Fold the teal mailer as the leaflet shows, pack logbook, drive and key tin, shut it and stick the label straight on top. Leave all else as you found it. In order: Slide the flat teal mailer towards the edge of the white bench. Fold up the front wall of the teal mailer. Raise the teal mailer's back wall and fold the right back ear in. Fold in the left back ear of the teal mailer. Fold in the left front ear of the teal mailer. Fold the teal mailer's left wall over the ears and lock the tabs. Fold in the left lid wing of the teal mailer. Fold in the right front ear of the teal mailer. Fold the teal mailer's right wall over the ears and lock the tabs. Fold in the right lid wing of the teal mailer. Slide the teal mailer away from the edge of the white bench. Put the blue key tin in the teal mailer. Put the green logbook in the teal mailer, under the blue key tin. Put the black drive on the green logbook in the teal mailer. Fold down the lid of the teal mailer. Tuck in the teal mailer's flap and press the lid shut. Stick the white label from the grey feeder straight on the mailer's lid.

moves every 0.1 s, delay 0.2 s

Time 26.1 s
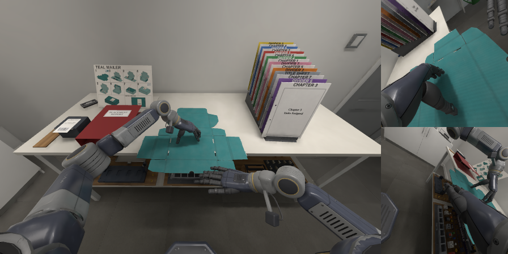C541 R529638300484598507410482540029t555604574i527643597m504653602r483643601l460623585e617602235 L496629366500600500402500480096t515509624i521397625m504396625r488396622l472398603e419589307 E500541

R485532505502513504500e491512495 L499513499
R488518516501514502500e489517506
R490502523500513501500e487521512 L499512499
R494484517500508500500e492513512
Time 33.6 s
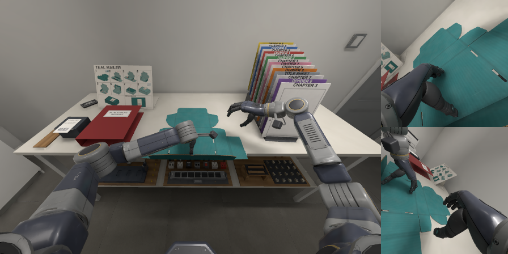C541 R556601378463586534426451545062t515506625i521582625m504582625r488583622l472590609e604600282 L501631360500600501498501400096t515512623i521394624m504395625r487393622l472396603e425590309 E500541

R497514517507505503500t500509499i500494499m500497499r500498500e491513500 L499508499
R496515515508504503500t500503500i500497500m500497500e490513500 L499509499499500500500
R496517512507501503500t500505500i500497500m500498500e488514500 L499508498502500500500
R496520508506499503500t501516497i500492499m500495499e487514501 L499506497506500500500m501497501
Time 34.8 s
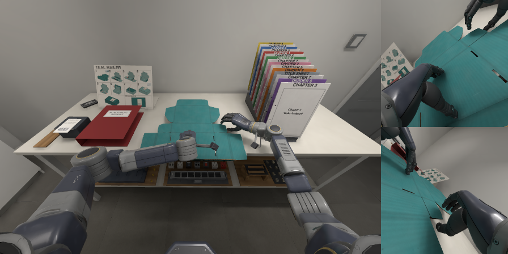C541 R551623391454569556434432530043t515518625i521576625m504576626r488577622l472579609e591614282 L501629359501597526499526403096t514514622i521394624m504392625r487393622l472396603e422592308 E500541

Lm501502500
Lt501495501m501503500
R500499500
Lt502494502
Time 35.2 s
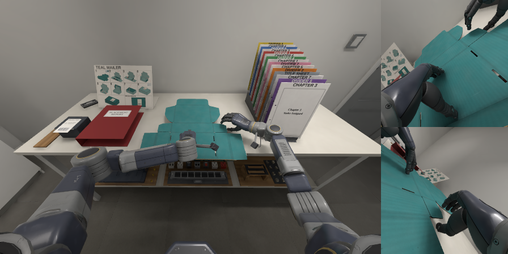C541 R551623392454569555434432531043t515518625i521576625m504576626r488577622l472579609e591614283 L501629359501597525498525403096t515514622i521394624m504392625r487393622l472396603e422592308 E500541

R500499500 Lm500504501
Lt502494502m500505502
Lt502493502m500505502
Lt502493501
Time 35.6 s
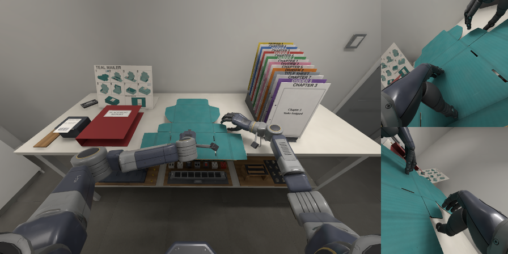C541 R551622392454569555434432531043t515518625i521576625m504576626r488577622l472579609e591614283 L501629359501597525498525403096t515514622i521394624m504392625r487393622l472396603e422592308 E500541

Lt502494501m500506501
R499500500
R493500500500498500500 Lt502495501
R487500500500496499500 Lm500506501
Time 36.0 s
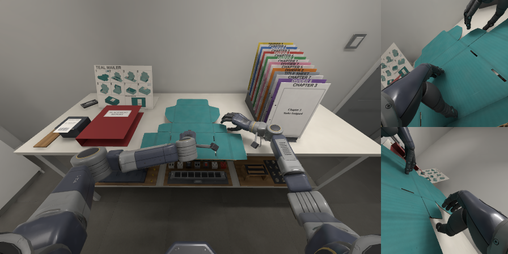C541 R551622392454569555434432531043t515518625i521576625m504576626r488577622l472579609e591614283 L501629359501597525498525403096t515513622i521394624m504392625r487393622l472396603e422592308 E500541

R483500500500495498500
R483500499499495498500t500502500i500498501m500498500r500497500l500498500 L498508501m500506501
R487492497496493494500t501505499i500499500m500498499r500493500l500494500
R491482494492491488500t502512498i500496499m500497499e513471517 Lm500506501
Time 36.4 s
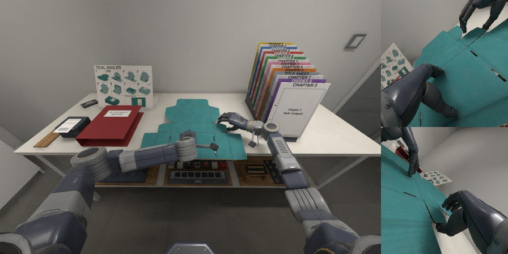C541 R545622391452571552430433526044t514517625i521576625m504575626r488577622l472578609e589613285 L501629359501597525498525403096t515513622i521394624m504393625r487393622l472396603e422592308 E500541

R491482493490489484500t502520496i500492498m500496499e513462522 L498509501499500500500
R489489494490488482500t502524494i500489498m500494499 L498510502496500500500
R486494495491488482500t502521493i500490498m500494498 L498510503494499500500t502495501m501506502
R485497496492488482500 L499511502493499501500
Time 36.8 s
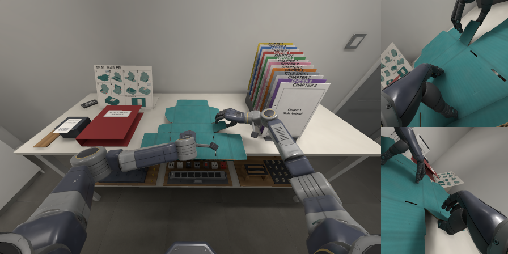C541 R541617388463586535414454521019t515535621i521567624m504570624r488570622l472573609e593599294 L501630359501598522498522402096t515513622i521394624m504393625r487393622l472396603e422592308 E500541

R484501497493489483500t502512496i500491498m500493499r500497500l500496500 L499511502493499501500m500506502
R484504497494489485500t501506499i500494499r500494500l500494500 L499511502493500500500m500506501
R485507497495490487500t501506499i500494499 L499512501492500500500
R487509497496491488500t501507497i499493498 L499513501491499500500
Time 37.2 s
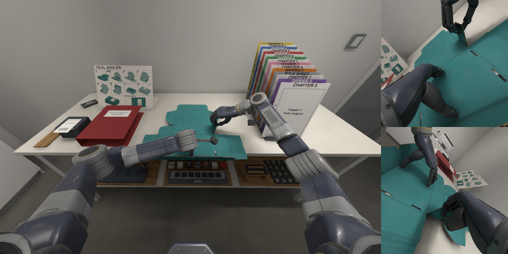C541 R536618386481596520403479509000t516547618i521560623m504563623r488567622l472569609e587586304 L501631360501600509498509400096t515514622i521394624m504394626r487393622l472396603e424591309 E500541

R490507497498493490500t503511494i499492497m500498499 L499513500494499501500
R495505496498495493500
R499504497499497496500t504513494i500486496m500493499r500495500l500495500 L499512497497500500500
R502504498i500485495 Lm500504502
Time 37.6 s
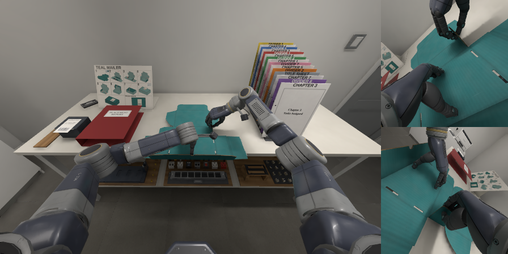C541 R532619386494599515400494499000t515549617i520561623m504562623r488564622l472567609e580581309 L501631361500600502498502400096t516510622i521394624m504395625r487393622l472396603e425590310 E500541

R504504498i500484495m500493499r500496500l501495500 Lt500498501
R505505498t505515493i500484494m500493498r500495498l501496500
R504505496500500500500t505516492r500495498 Lm500503503
R503505493501500500500i500484494m501493498
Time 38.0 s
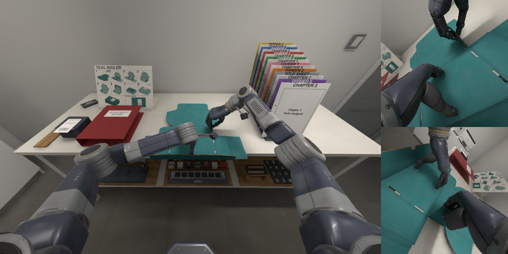C541 R532619385495599515400495498000t515548618i520560624m504560624r487561622l473561609e580580309 L501631361501600502498502400096t516510623i521394624m504395625r487393622l472396603e425590309 E500541

R502506487504500501500e520512488
R502508480506500502500t505518491i499483494r501497499l500499500 Lt499498500m500502502
R502512474508499502500
R501517472509499502500t506518490m500493497l500498499
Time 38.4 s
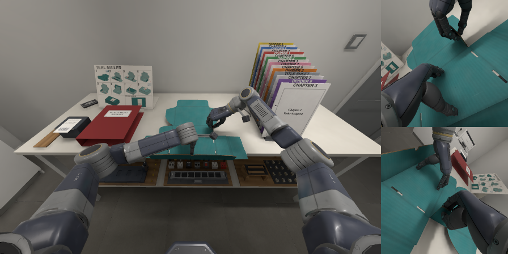C541 R533619381493597522400493497000t515548619i521560624m504560624r487560621l473559609e588585305 L501631361500600503498503400096t516510623i521394624m504395626r487393622l472396603e425590309 E500541

R500522473509503504500 Lt499497501m500502501
R498526478509507506500 Lm500502501
R495527485508512507500i501482492r500499500
R493526491506516509500e505535466 Lm500501501
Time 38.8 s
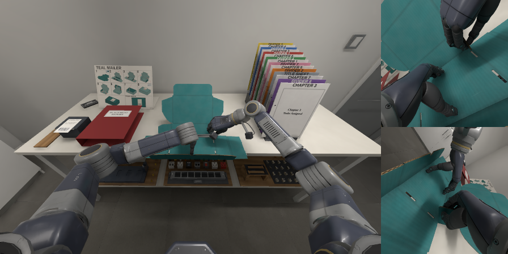C541 R532625372489592537401488499000t517549618i519560625m504559624r488559621l472559609e598599291 L501631361501600503498503400096t516509623i521394624m504394626r487393622l472396603e425590310 E500541

R495525496503513507500 L498513498t500498500
R498523499 Lt500499500
R499519500t500516492i498484493m500492497r500496499
Lm501502501
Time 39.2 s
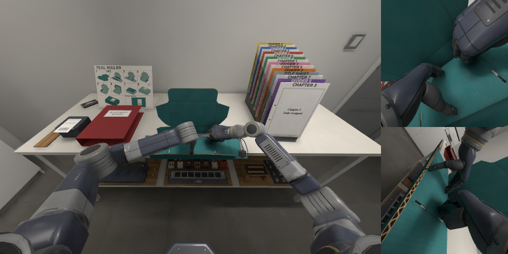C541 R530631370487588546403478514000t518550618i522560625m504559624r488559622l472560609e598609282 L501631361500600502498502400096t515508623i521394624m504393625r487393622l472396603e425590311 E500541

R499518501
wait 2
R499518502498501499500 Lm500503501
Lt499500500
Rt501509497i501487496m501494498l502498500 L498498500e499493502
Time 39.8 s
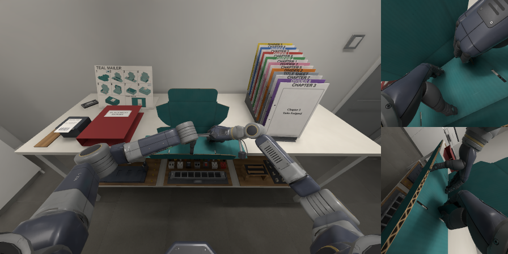C541 R530631370486588546404477514000t516550618i520560624m503559624r487559622l471560609e598610281 L501631361501600502498502400096t516508623i521394624m504393625r487393622l472396603e425590311 E500541

Rt501505499i501489497m501495498 L498476500t499497502i500501501m500505502r500502500l500501501e500482506
Rt500502500i501491498m501496499r500497499 L498457502t500484502i500510501m500511500r500510500l500508504
Rt500502500i500493498 L496453500500502500500t500485501i500513501m500510499r500512500l500509504
Rt500501500i500495499m500498499 L481465501503509499500t500492499i500513500m500509499r500512500l500507503
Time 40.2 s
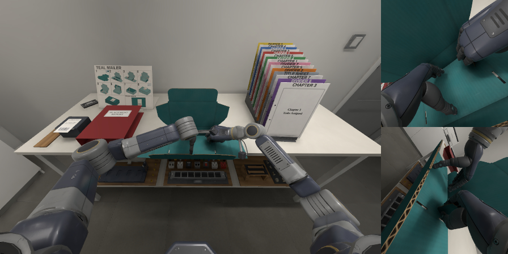C541 R530631369486588546404477514000t517547619i520559624m504559624r487558621l472559609e599610281 L500621361500600500498500400089t515503625i521399625m504399626r488397622l472399604e425584312 E500541

Rt500501500 L462482503505518497500t500495499i500511500m500512500r500512500l501507503e450502478
Ri501496499 L450492503506523496500t500499500i500503500m500503500l501507503e438511464
Rt500500501m500499500 L448495504507525496500t500498500i500501500m500501500r500501500e442514457
Ri501497500 L450495505507525496500i500501500m500501500r500502500l500504501e451515454
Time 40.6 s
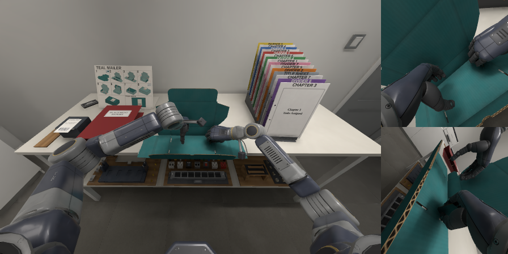C541 R530631369486588546404477514000t516546620i520559624m504558624r487557621l472559609e598610281 L487611361504600507475507403064t515492625i521413625m504412625r488413622l473409609e408584304 E500541

Rt500499501 L451494506507524496500t500495500i500503500m500503500l500502500
L451494507507524496500t500491499i500505500m500504499
L451495508507525496500t500501500i500501500m500501500l500499500
L452494508507525496500t500503500m500502500
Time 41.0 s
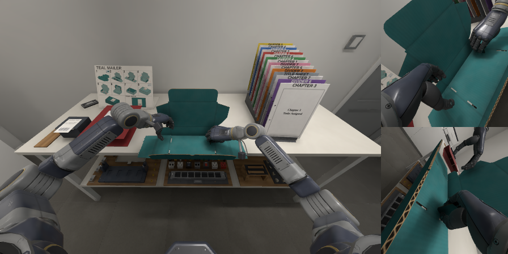C541 R530631370486588546404477514000t517546620i520559624m504559624r487557621l472559609e599610281 L465608364515598514443520420058t515487624i521416625m504414625r488415622l473413609e391591285 E500541

L453494509507524496500i500499500
L461504519507522496500l500501500
L472518532505519495500t500501500
L480524536503514496500
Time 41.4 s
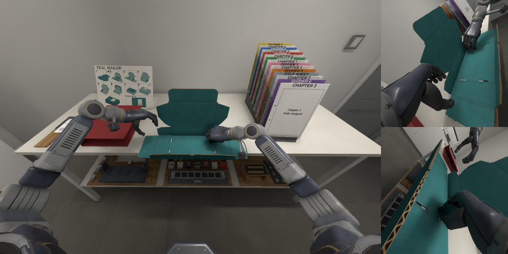C541 R530631370486588546404477514000t517546620i520559624m504559624r487557621l472559609e599610281 L445606369527595517421532447060t515490624i521415625m504415625r488415622l473413610e390595281 E500541

L484521532502511497500
L486519528502509497500
L489516523502507497500
L494510513501504499500
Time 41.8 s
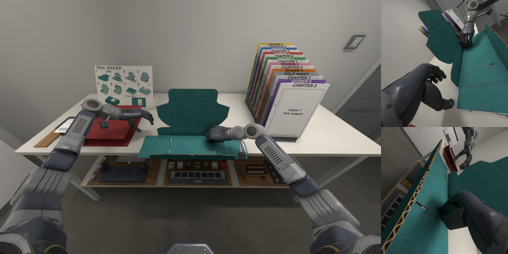C541 R530631369486588546404477514000t517546620i520559624m504558624r487557621l472559609e599610281 L438615382537592515415540464060t515490625i521415625m504415625r488415622l473413610e399592294 E500541

hold
hold
hold
hold
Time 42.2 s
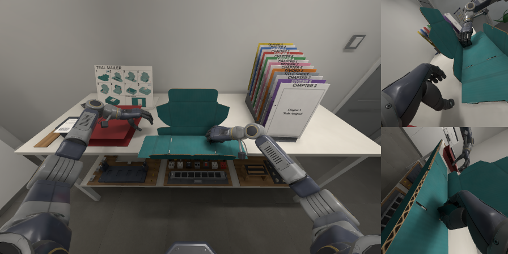C541 R530631369486588546404477514000t517546620i520559624m504558624r487557621l472559609e599610281 L437617385538591515415541468060t515490625i521415625m504415625r488415622l473413610e403589299 E500541

L500501501
L500502502
hold
L501501502
hold
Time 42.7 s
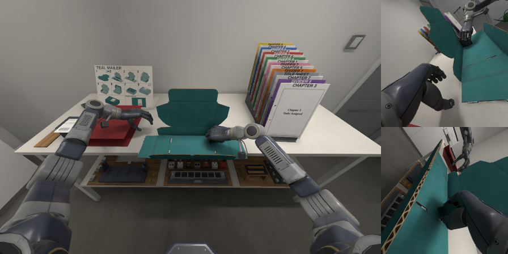C541 R530631369486588546404477514000t517546620i520559624m504558624r487557621l472559609e599610281 L436618386538591515415541468060t515490625i521415625m504415625r488415622l473413610e403589299 E500541

L501501501
hold
L508507502500501500500
L522518504500502500500e508506504
L531522500500505500500e510509504
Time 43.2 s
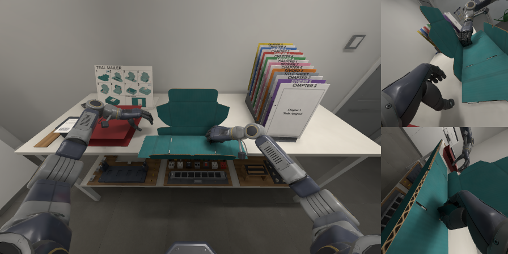C541 R530631370486588546404477514000t517546620i520559624m504558624r487557621l472559609e599610281 L438619386538591514414541468060t515490625i521415625m504415625r488415622l473413610e404589299 E500541

L528516488500509500500e505511499
L522508478500512500500
L519502472500514500500
L521500473500510500500
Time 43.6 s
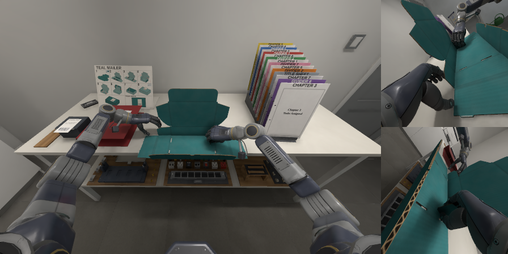C541 R530631369486588546404477514000t517546620i520559624m504558624r487557621l472559609e599610281 L449625381540591510411541479060t515490625i521416625m504415625r488415622l473413610e406594299 E500541

L524500477500500500500
L525501482499489500500
L523501485499479500500i501499500e485526464
L523501487500474500500i502497500e486524463
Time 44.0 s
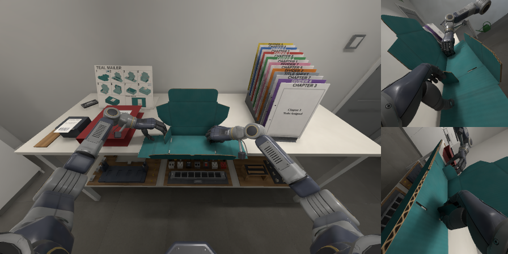C541 R530631369486588546404477514000t517546620i520558624m504558624r487557621l472559609e599610281 L458625371539591510411540479058t515490625i520418625m504417625r488415622l473413610e403602290 E500541

L522501490500473500500i502497500
L523502493500473500500i502495500m501496501
L524502495500472500500
L524501496500473500500i499500500
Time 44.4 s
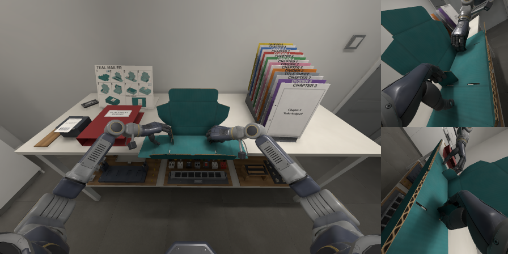C541 R530631370486588546404477514000t517546620i520558624m504558624r487557621l472559609e599610281 L467625367532591524427540445059t515491625i522415625m504417625r488415622l473413610e398611276 E500541

L525501498500474500500m500497500
L526501502500478500500
L527501510501487500500i500501500
L525503514
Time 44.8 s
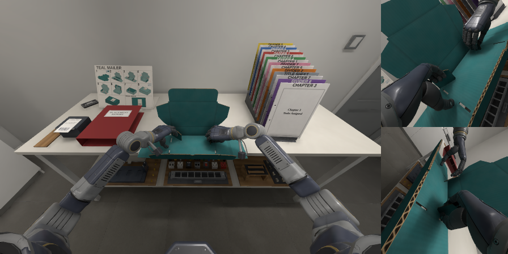C541 R530631370486588546404477514000t517546620i520558624m504558624r487557621l472559609e599610281 L477625366521591534453541422061t515491625i521415625m504415626r488415622l473413610e404618275 E500541

L515504509m500499500
L504502504m500501500
hold
Lr500498500
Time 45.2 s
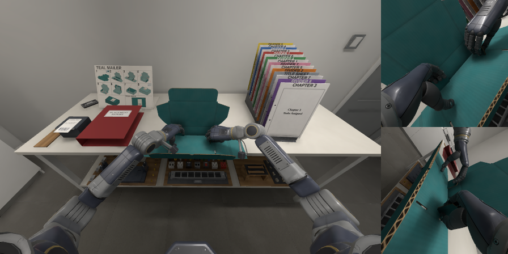C541 R530631370486588546404477514000t517546620i520559624m504558624r487557621l472559609e599610281 L484625369520591536456541420060t515491625i521415625m504415626r488417622l473413610e409619279 E500541

Rt500502500i501496499m500498499 L499495500m500501499r500497500
Rt500504499i501494499 L496475493
L492460484499500501500t500504500i500496500m500496500r500493500l500498500
L486463477498501501500
L481476471496504502500r500497500l500497499e479488493
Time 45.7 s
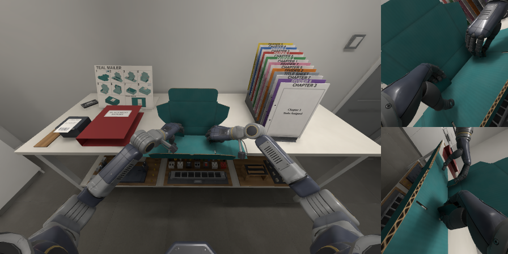C541 R530631370486588546404477514000t517546620i520559624m504558624r487557621l472559609e599610281 L482618366520591536456541420060t515491625i521415625m504416625r488414622l473413610e407616281 E500541

L475491465495506504500r500501500e476492481
L470502460494507505500
L468507458493508505500
L468507458492509504500
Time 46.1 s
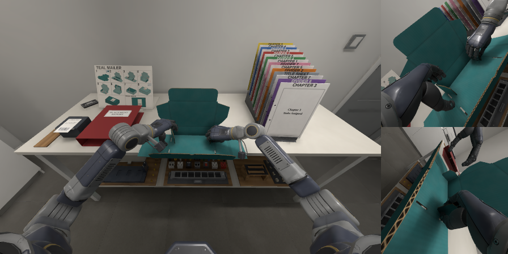C541 R530631370486588546404477514000t517546620i520559624m504558624r487557621l472559609e599610281 L473609352518594531449535421068t515494625i521412625m504412625r488410622l472410609e398613273 E500541

L469507459492509504500
L471509461493507505500e488499463
L476515467494504504500
L482523477495501503500
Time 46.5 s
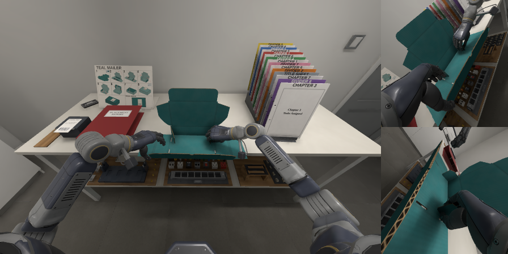C541 R530631370486588546404477514000t517546620i520559624m504558624r487557621l472559609e599610281 L459612333515597519438524425068t515494625i521412625m504411625r488411622l472409609e392614257 E500541

L492533492496495502500
L500533507498490501500
L502515522499487500500
L503499532500484500500
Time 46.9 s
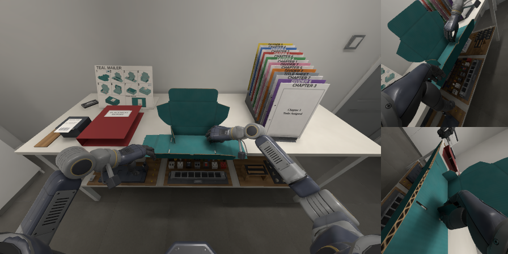C541 R530631370486588546404477514000t517546620i520559624m504558624r487557621l472559609e599610281 L453623325511598514440518422068t515494625i521412625m504411625r488411622l472409609e398621245 E500541

L508494536500480500500
L515496534500477500500
L527498528500476500500
L537499520500478500500e520495551
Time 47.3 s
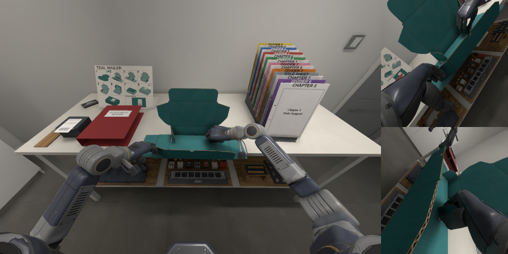C541 R530631370486588546404477514000t517546620i520559624m504558624r487557621l472559609e599610281 L455624338507599516463517409067t515494625i521412625m504412625r488411622l472409609e400621260 E500541

L542500510501486500500e521494544
L540500502t500495500i500506500m500506500r500506500l500508501
L528501498500499500500t500489500i500512500m500512500r500512500l500514501
L516502498t500489500i500512500m500512500r500512500l500512500
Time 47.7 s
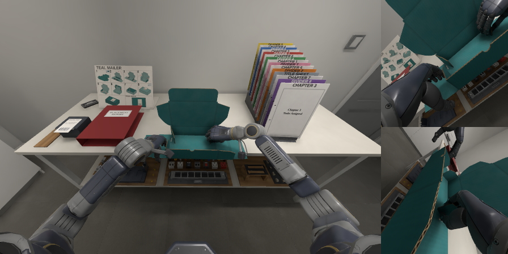C541 R530631370486588546404477514000t517546620i520559624m504558624r487557621l472559609e599610281 L470623344502598518488518402067t515494625i521413625m504412625r488411622l472410609e408618279 E500541

L508502500t500490500i500499500m500512500r500512500l500510500
L504501501t500490500m500510500r500507500l500504500
L502500502t500491500m500505500r500505500l500504500
L502500503t500497500m500503500r500504500l500503500
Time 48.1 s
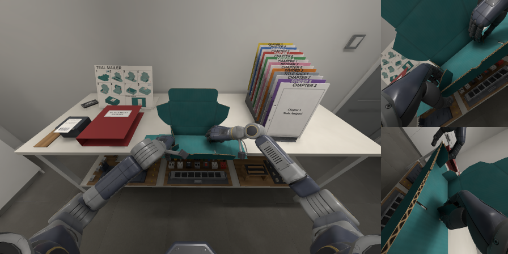C541 R530631370486588546404477514000t517546620i520559624m504558624r487557621l472559609e599610281 L477623344502598518488518402043t515481625i521421626m504427625r488427622l472426609e411618282 E500541

L502501503i500501500m500501500r500501500l500501500
L503501502t501495499i500504500m500502500
L503500502t501492498m500502499
L502500503t501491498i500504500m500503499r500501500
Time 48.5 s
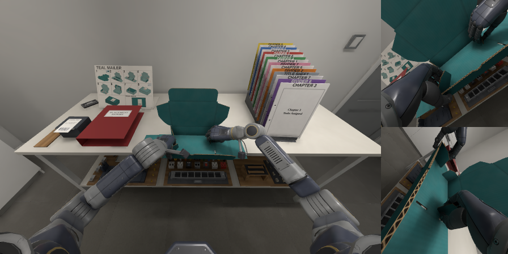C541 R530631370486588546404477514000t517546620i520559624m504558624r487557621l472559609e599610281 L477623344502598517488518402038t515478625i521418625m504432625r488431622l472429609e412618283 E500541

L502500503i500504499r500502500l500502500
L503500502t501493499
L503500502t502493499i500504500m500501500
L502500503t502491498m500502500
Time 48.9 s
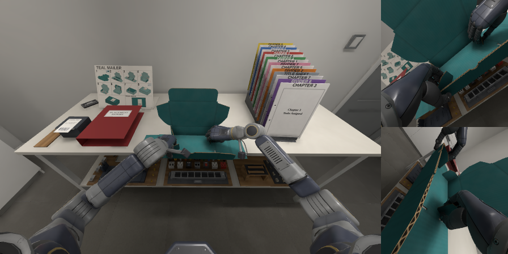C541 R530631370486588546404477514000t517546620i520559624m504558624r487557621l472559609e599610281 L478623345502598517488518402030t514473624i520423625m504435625r488432622l472429609e412618284 E500541

L502500503t502490498i500504500
L502500502t502489497i500504499
L502500502i500504499m500501499
Lt502491498i500505500m500504500r500503500l500503500
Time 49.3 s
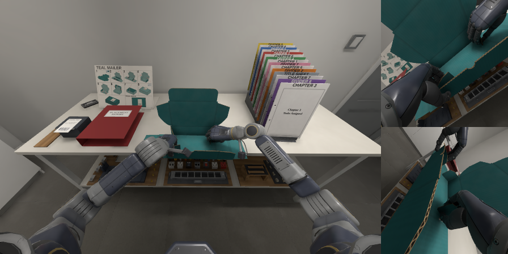C541 R530631370486588546404477514000t517546620i520559624m504558624r487557621l472559609e599610281 L479623345502598517488518402023t515469623i520425625m504436624r488432622l472430609e413617284 E500541

Lt501495499i500503500m500503500
Lt501496500r500503500l500503500
Lt501498500i501500500r500503500l500503500
Lt500499500m500501500r500501500l500501500
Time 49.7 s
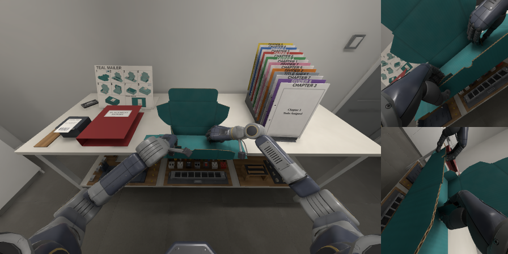C541 R530631370486588546404477514000t517546620i520559624m504558624r487557621l472559609e599610281 L479623345502598517488518402018t515467623i520429625m504439625r488435622l472433610e413617285 E500541

L500500501i499500500m500501500r500499500l500499500
L500494501t500500499i499500500m500499500r500498500l500498500
L500477501t500501499i500498500m500498500r500496500l500496500
L498466502500502500500t500502500i500496500m500496500r500496500l500495500e498480521
L491472503502508499500t500502500i500496500m500495500r500495500l500495500
